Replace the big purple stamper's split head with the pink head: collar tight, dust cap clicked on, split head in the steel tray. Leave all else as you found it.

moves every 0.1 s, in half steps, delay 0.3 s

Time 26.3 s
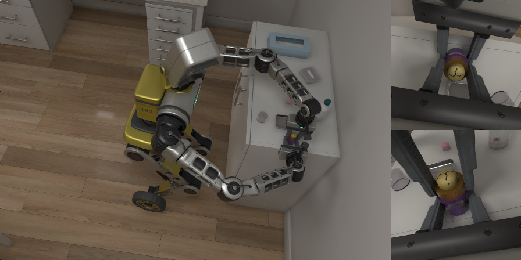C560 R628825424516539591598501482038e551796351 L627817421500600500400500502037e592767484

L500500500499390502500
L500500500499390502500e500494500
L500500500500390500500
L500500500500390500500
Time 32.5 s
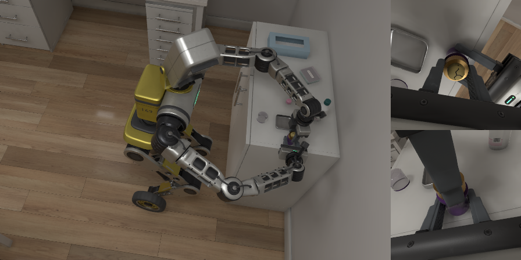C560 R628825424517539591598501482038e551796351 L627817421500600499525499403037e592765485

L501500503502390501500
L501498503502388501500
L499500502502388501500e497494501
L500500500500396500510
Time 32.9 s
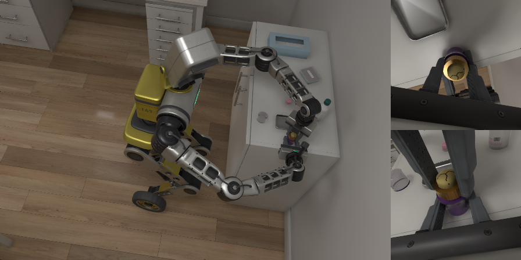C560 R628825424516539591598501482038e551796351 L627816421500600500588500453037e592764484

L500498500499436502500
L500498500501478503500
hold
L498502499500508500500
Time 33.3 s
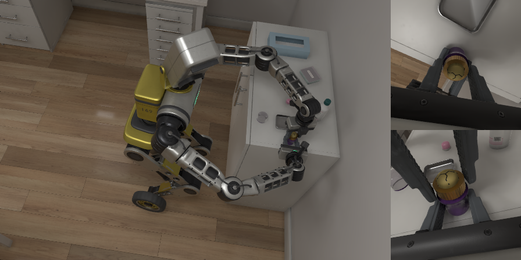C560 R628825424516539591598500482038e551796351 L627816421500600500598500521047e592764484

L500502500500546500500
L500500500500588500500e499498502
L500500500500608500500
L500500500500610500500
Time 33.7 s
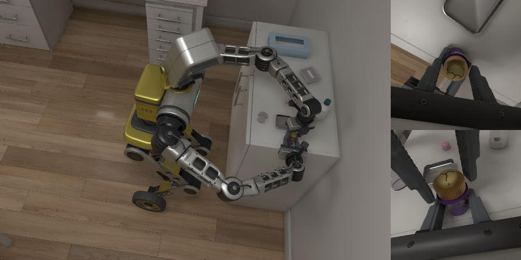C560 R628825424517539591598500482038e551796351 L627816421500600500600500508047e592764484

L500500500500610500500
L500500500500612500500e500500500
L500500500500612500500
L500500500500610500500
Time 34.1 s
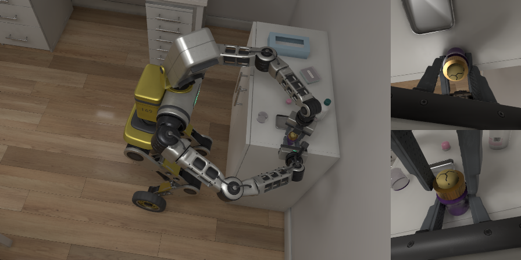C560 R628825424517539591598500482038e551796351 L627816421500600500574500433047e592765484

L500500500500610500500
L500500500500610500500e500500500
L500500500500610500500
L500500500500610500500
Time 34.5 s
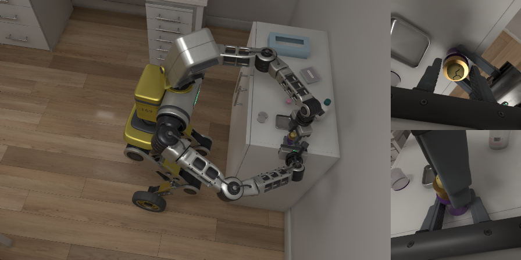C560 R628825424517539591598500482038e551796351 L627816421500600500499500400047e592766484

L499500502502612501500
L500500500500612500500e499498502
L500500500500610500500
L500500500500610500500
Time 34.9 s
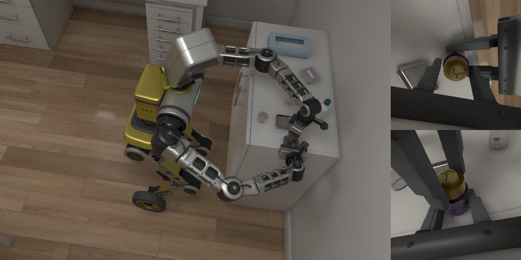C560 R628825424517539591598500482038e551796351 L627816421500600500425500434047e592767484

L500500500500610500500
L500500500500604500500e499500502
L500500500500564500500
L500500500500522500500
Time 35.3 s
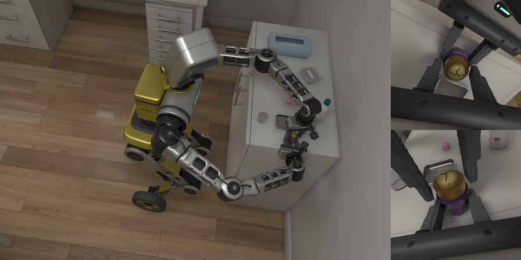C560 R628825424517539591598500482038e551796351 L627816421500600500400500500047e592767484

L500500500
L500500500500500500460
L500500500500500500460
L500500500500500500460
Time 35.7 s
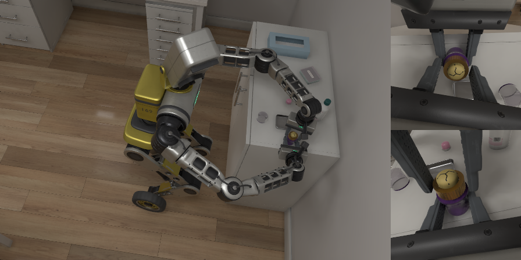C560 R628825424517539591598500482038e551796351 L627816421500600500408500539047e592767484

L500500500500500500490
L500500500500492500490
L500500500500454500490
L500500500500412500500
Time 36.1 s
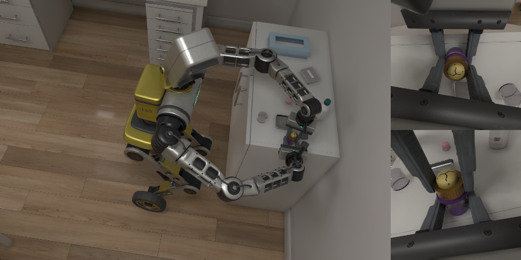C560 R628825424517539591598500482038e551796351 L627816421500600500408500539037e592767484

L500500500500392500500e500494500
L500500500500390500500
L500500500500390500500
L500500500500388500500e500496500
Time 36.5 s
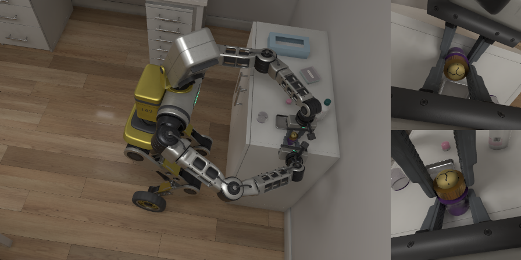C560 R628825424517539591598500482038e551796351 L627816421500600500400500495037e592767484

L500500500502388501500
L500500500502390501500
L500500500500390500500e499492497
L502498501500390500500
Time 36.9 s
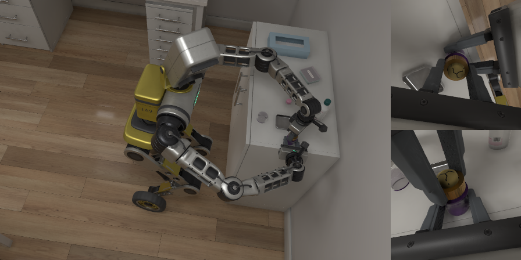C560 R628825424517539591598501482038e551795351 L627816421500600500445500416037e592766484

L502498501500388500500
L502498501500388500500
L500500500500390500500
L500500500500390500500e499490497
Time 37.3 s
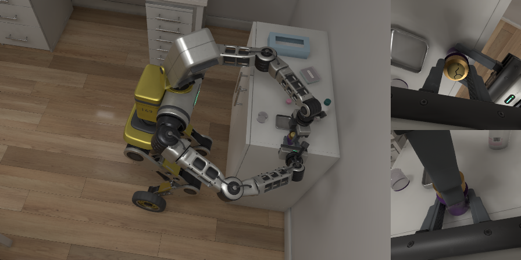C560 R628825424517539591598501482038e551796351 L627816421500600500525500403037e592765484

L499500502500388500500
L501498503499388502500
L502498501499390502500
L500498500501398503500
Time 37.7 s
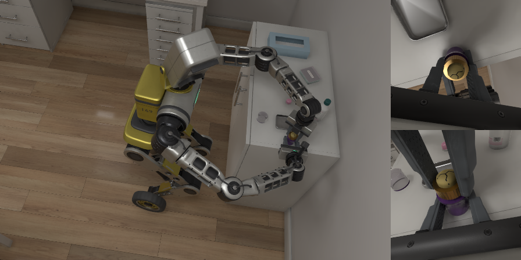C560 R628825424516539591598501482038e551796351 L627816421501600500589499454037e592764484

L500496500502436501500
L500496500501476498500
L500496500
hold
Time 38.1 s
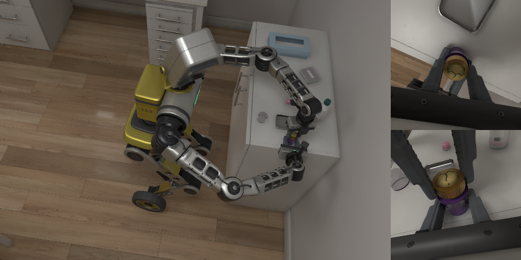C560 R628825424517539591598500482038e551796351 L627816421499600500598501518037e592764484

hold
hold
L500474500e497480498
L495452502500504500500
L465460513499518502500
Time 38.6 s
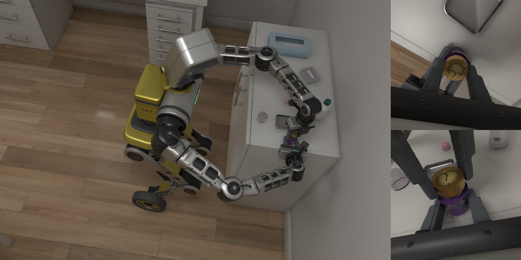C560 R628825424517539591598500482038e551796351 L627815421500600500597500522037e592764484

L435484525499532502500
L419508530500538500500
L414526530502540501500e503504559
L423548526501542503500e503514548
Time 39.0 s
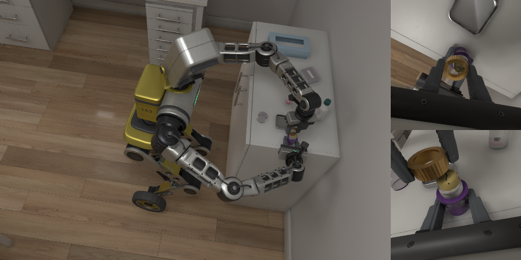C560 R628825424517539591598500482038e551796351 L622808423500600500599500513037e591759486

L440564521501542503500
L463568513501540503500
L483558506500538500500
L495542502500524500500
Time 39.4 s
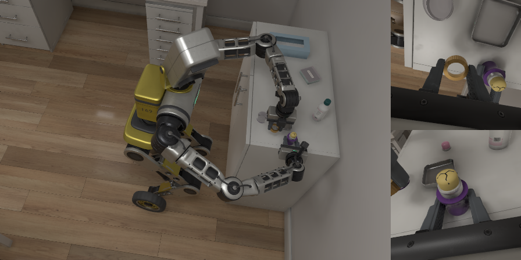C560 R628825424517539591598500482038e551796351 L604817430500600500598500479037e593762501

L498526499
hold
L500502500
hold
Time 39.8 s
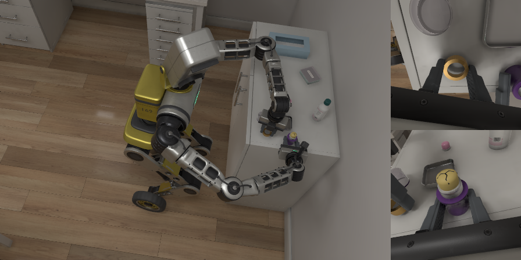C560 R628825424517539591598500482038e551796351 L602827430500600500592500462037e593767502

hold
L500500500500500500513
hold
hold
hold
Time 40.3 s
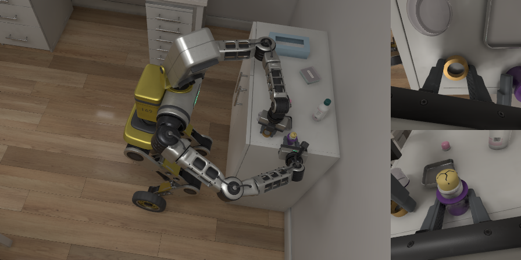C560 R628825424517539591598500482038e551796351 L602827430500600500592500462042e593767502

L500486500
L500458500
L505436498500500500494
L514426496
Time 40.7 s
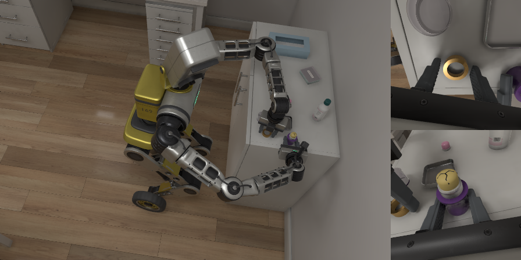C560 R628825424517539591598500482038e551796351 L602826430500600500592500462050e593767502

L532434488
L555448480e495474468
L572468474e495482456
L578486471
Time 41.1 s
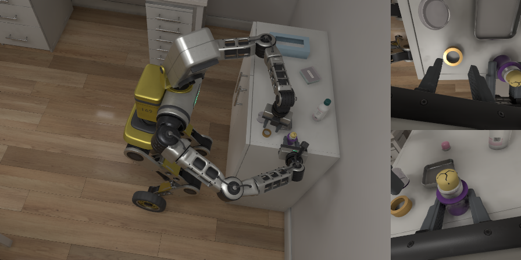C560 R628825424517539591598500482038e551796351 L606811429500600500592500462044e592761500

L575496473
L563502478
L543502485
L520502493
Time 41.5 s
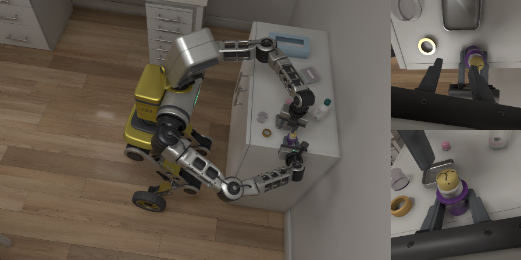C560 R628825424517539591598500482038e551796351 L620807424499600500592501462044e592759491

hold
hold
hold
L500518500
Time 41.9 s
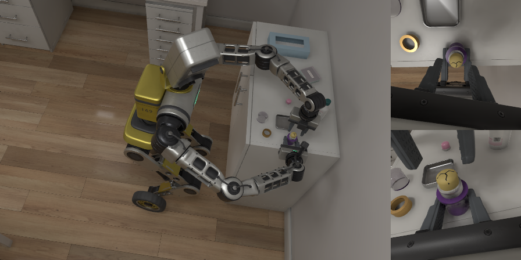C560 R628825424517539591598500482038e551796351 L627807421499600500592501462044e591760483

L500534500
L502534501
L500524500
L500514500
hold
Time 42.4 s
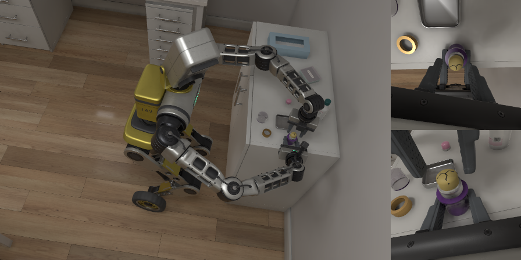C560 R628825424517539591598500482038e551796351 L627812421500600500592501462044e591763483

hold
L500500500498500499475
hold
L500500500500500500500
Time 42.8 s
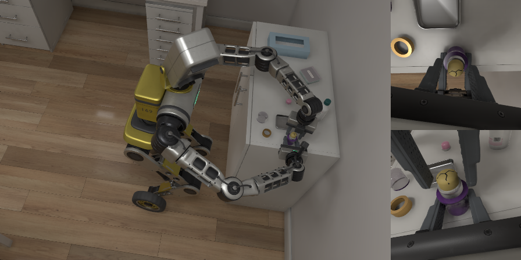C560 R628825424517539591598500482038e551796351 L627814421500600500592500462044e592764484

hold
hold
L500500500500500500495
hold
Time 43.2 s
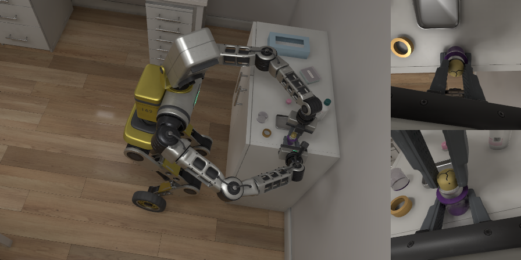C560 R628825424517539591598500482038e551796351 L627814421500600500592500462024e592764484

hold
L500482500
L499466506
L494470531e502480538
L490486563e506484570
L489502581
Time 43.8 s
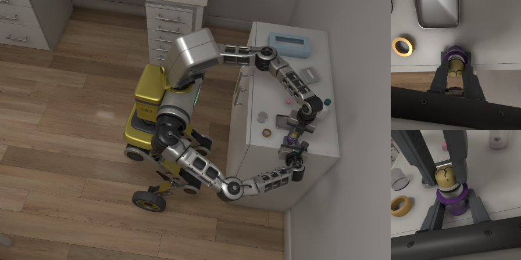C560 R628825424517539591598500482038e551796351 L627811422500600500592500462024e591762484

L485510583
L486514573
L490512559
L496508532
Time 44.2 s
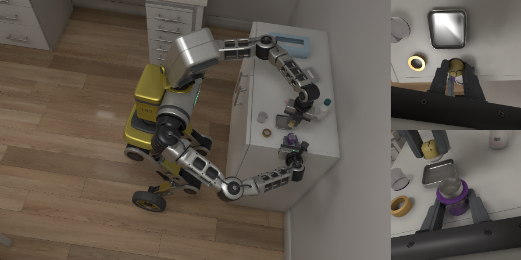C560 R628825424517539591598500482038e551796351 L625810437501600500592499462024e592761502

L499502511
hold
hold
L504542500
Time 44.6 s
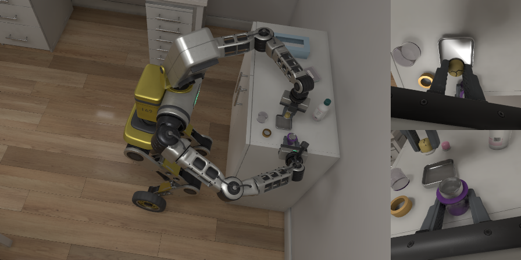C560 R628825424517539591598500482038e551796351 L623812445500600500592500462024e591762510

L507578499
L504568500e504524498
L502532501
L500510500
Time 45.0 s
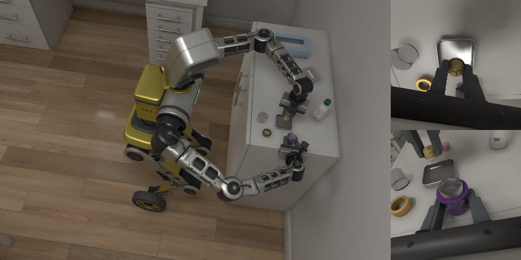C560 R628825424517539591598500482038e551796351 L624820445500600500592500462024e592766510

L500504500
hold
hold
hold
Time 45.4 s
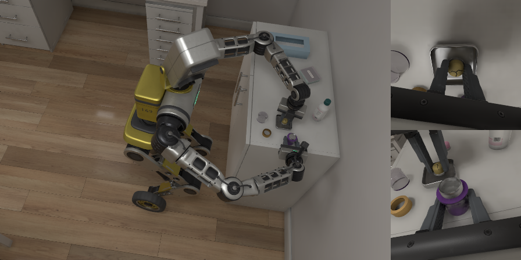C560 R628825424517539591598500482038e551796351 L624824445500600500592500462024e592767510

L500500500500500500513
hold
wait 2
L500496500
L500472500
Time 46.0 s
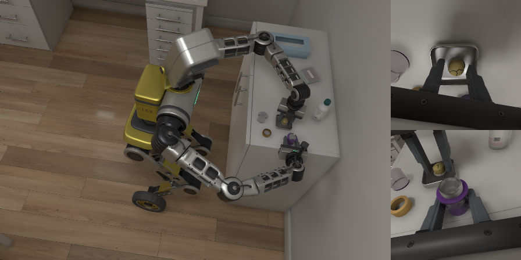C560 R628825424517539591598500482038e551796351 L624824445500600500592500462037e592767510

L502448504500500500511
L509448526
L517462551
L523480568
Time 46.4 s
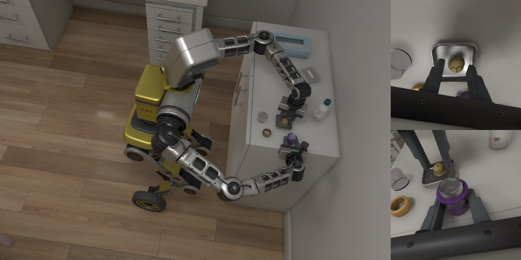C560 R628825424517539591598500482038e551796351 L624819446500600500592500462048e592765510

L527492575
L527498578
L526500577e483496546
L523500566
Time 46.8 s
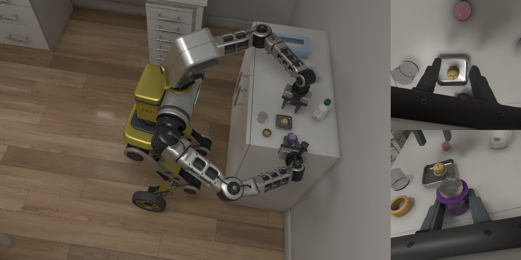C560 R628825424517539591598500482038e551796351 L629813459500600500592500462048e589764519

L519500552
L511500529
hold
hold
